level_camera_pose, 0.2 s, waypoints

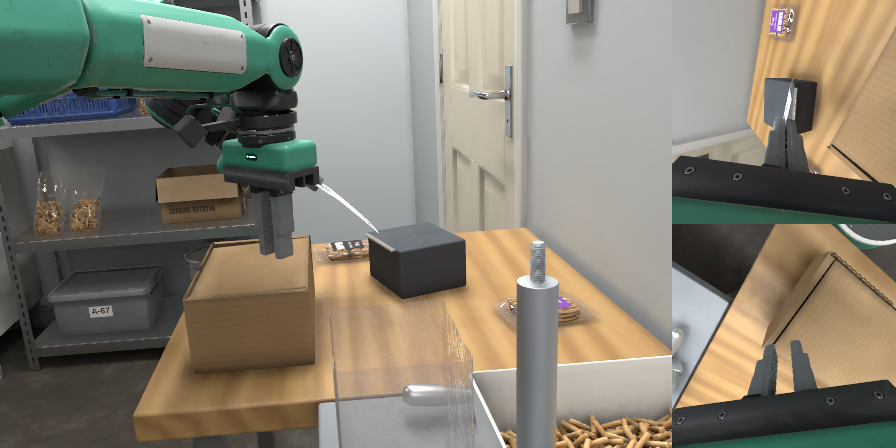R -85 217 718, -1 100 0, -73 -1 69, 16. L -45 177 885, 77 62 14, -62 78 -10, 0. Base. Camera 1146, -2 26 96, 100 7 0
R479554429499600500427499569016 L489544471577562514438578490000 B500500500

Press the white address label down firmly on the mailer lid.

R479554430 L477545464584554508446584496000
